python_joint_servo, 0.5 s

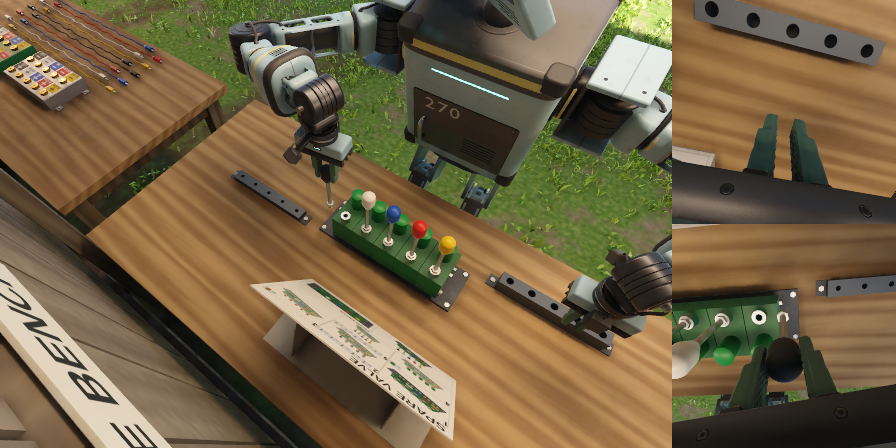R joints 108 44 -78 118 97 -100 -113, 406 -177 255, -1 1 -100, 14 -99 -1, 30. L joints 95 82 -79 120 88 -89 38, 374 408 171, 0 -1 -100, 1 100 -1, 14. Torso joints 473. Base. Camera 811 170 904, -41 -33 -85, -59 81 -3
right.servo_j([1.892, 0.767, -1.362, 2.054, 1.693, -1.749, -1.978])
right.gripper.move(0.030)
left.servo_j([1.659, 1.428, -1.377, 2.103, 1.536, -1.560, 0.666])
left.gripper.move(0.014)
torso.move(0.473)
base.move(0.000, 0.000, 0.000)

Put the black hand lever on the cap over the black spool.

right.servo_j([1.871, 0.651, -1.349, 2.034, 1.678, -1.760, -2.675])
right.gripper.move(0.000)
left.servo_j([1.657, 1.428, -1.379, 2.102, 1.535, -1.558, 0.665])
